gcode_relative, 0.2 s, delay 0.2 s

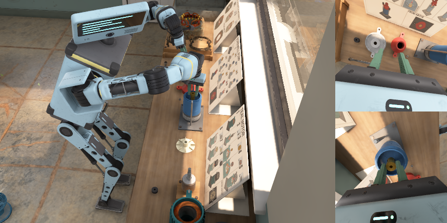R 520 17 181, 0 0 -100, -98 18 0, 26. L 449 297 232, 34 4 -94, 11 -99 0, 43. Base. Camera 581 -1389 1360, -10 72 -68, 99 13 0

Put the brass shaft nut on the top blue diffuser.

T1 G91 G1 X0.0 Y0.0 Z-1.0 A0.0 B0.0 C19.1 S41.4
